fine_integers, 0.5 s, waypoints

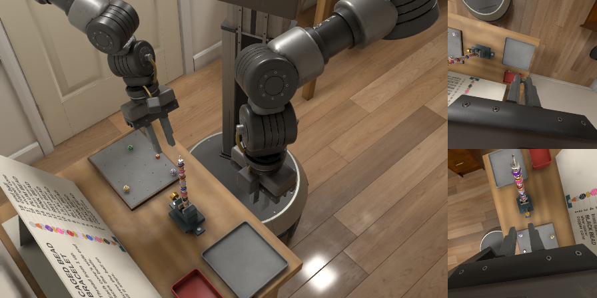R 499 11 183, 19 36 -91, 88 -47 0, 25. L 609 281 277, 0 -1 -100, 40 92 -1, 11. Base. Camera 1091 430 1045, -57 -26 -78, -41 91 0
49921,1149,18271,-24686,-14834,-5246,2497,60945,28064,27732,6431,30741,-88,1050,0,0,0

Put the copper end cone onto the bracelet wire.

43323,-5778,6333,-24689,-14845,-5204,2497,60944,28110,27726,6429,30741,-84,40,-5,0,3
